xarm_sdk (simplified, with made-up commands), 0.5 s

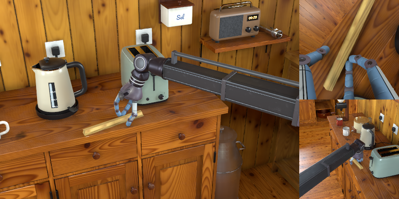R 174 954 26, -19 37 -91, 56 80 20, 35, tips 0 -60 146, 7 4 147, -8 4 147. Camera -1017 245 857, 79 38 -48, 43 -90 -2
arm.set_servo_cartesian([174.1, 954.4, 26.4, 167.4, -21.1, 149.5])
arm.set_gripper_position(211)
arm.move_thumb(0.0, -59.5, 145.9)
arm.move_index(7.5, 3.9, 146.6)
arm.move_middle(-7.7, 4.3, 147.2)

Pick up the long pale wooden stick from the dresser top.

arm.set_servo_cartesian([175.0, 954.5, 57.0, 167.3, -21.1, 149.5])
arm.set_gripper_position(190)
arm.move_thumb(0.0, -55.6, 146.8)
arm.move_index(7.2, 3.8, 146.4)
arm.move_middle(-7.5, 4.7, 146.9)
